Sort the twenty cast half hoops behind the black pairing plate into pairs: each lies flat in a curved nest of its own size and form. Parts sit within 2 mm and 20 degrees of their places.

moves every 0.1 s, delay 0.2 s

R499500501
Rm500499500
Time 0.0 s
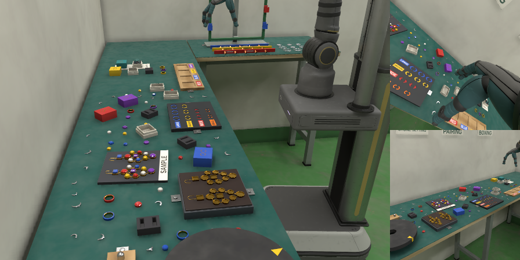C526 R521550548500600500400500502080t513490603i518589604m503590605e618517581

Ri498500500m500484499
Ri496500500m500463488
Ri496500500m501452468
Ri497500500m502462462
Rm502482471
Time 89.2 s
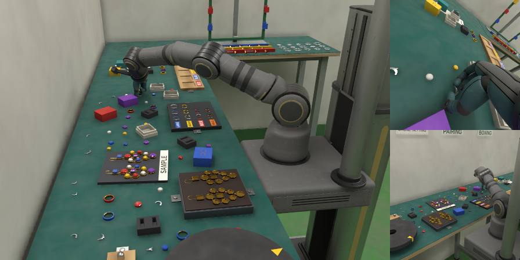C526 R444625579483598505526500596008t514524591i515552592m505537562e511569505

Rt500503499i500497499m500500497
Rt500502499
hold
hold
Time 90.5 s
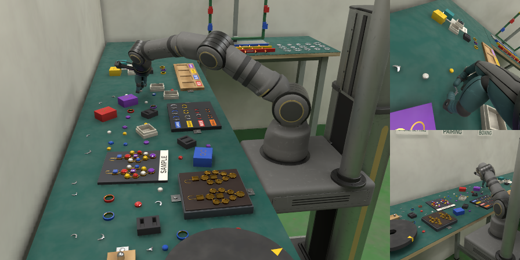C526 R447619576483598502510500599008t515524591i515553592m506537557e515559501

R523500471499457500500t500503499i501496499
R524500469500456500500i501496498m500500499
R525499468500456500500t500504499i501495498m500501498
R526499467500456500500t500504498
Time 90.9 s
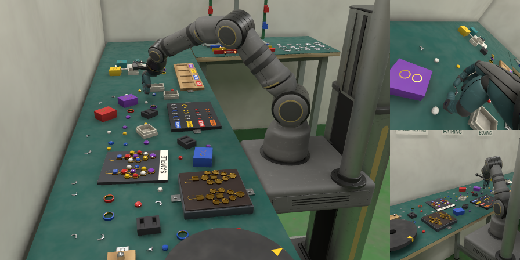C526 R453618568484598493466501594008t515524591i515552592m506537557e529545501

R527498466500456500500
R528498465500456500500m500500499
R529498464500456500500
R530499464499456501500
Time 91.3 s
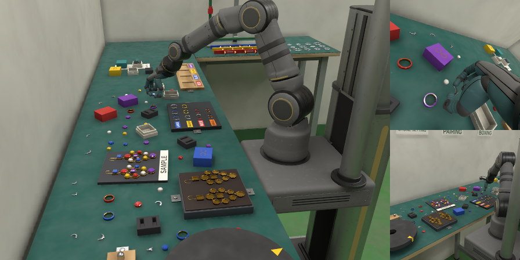C526 R462618557489599487425500567008t515524591i515552592m506538555e545537507

R531499464499456501500
R530502466498459501500
R528505469498463500500
R522508475498471500500
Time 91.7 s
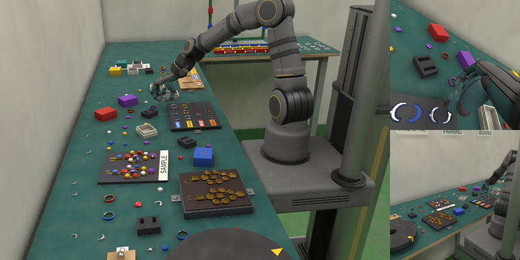C526 R472618546496599485403500524008t515524591i515552592m506537555e556535509

R517509482498478500500
R510507489
R505504495499494500500t500503499i501496499
R501501498t500502499m500500501
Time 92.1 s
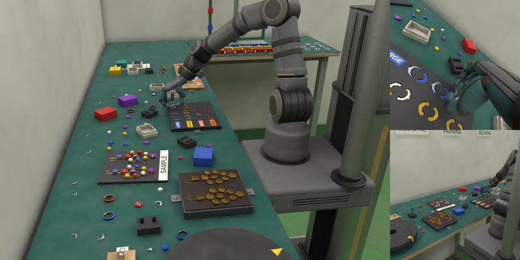C526 R480620537502599484401500488008t515524591i515552592m506537555e559535510

Rt500503499m500500502
Ri500497498
hold
R499501500
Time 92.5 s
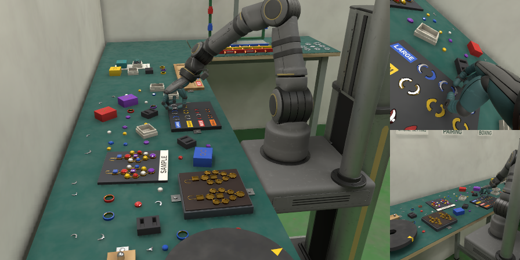C526 R482621535503599483402500483008t515524591i515552592m506537555e559535511

R499502500500501499500
R499504500
hold
R499503500
